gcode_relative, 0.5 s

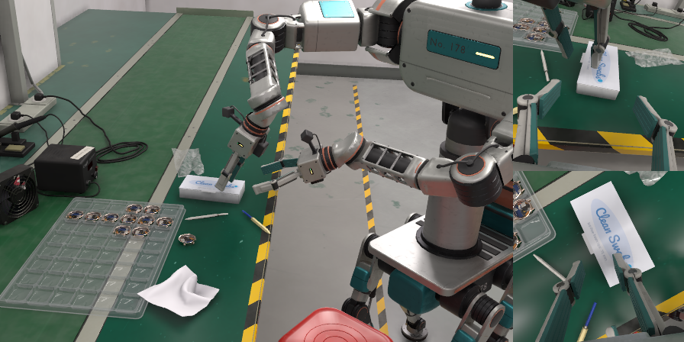R 637 -322 824, 18 -39 -90, -90 -44 1, 45. L 548 -280 815, 58 -70 -42, -77 -64 0, 108. Camera 1524 867 1586, -57 -69 -44, -78 63 2

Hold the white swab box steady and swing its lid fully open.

T1 G91 G1 X28.5 Y11.6 Z-11.2 A-0.9 B-0.4 C-15.4 S0.0
T2 G91 G1 X9.0 Y-12.0 Z-14.7 A0.3 B0.3 C0.0 S108.1
